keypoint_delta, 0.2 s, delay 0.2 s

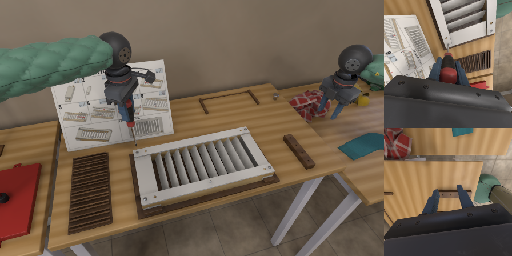R 497 575 675, 0 100 0, 50 0 -87, 44. L -195 497 573, 0 100 0, -25 0 -97, 29. Base. Camera 736, 0 70 72, 100 -1 0

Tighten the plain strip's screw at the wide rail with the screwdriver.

R499500500 L498510501508501527492501471 B500500500
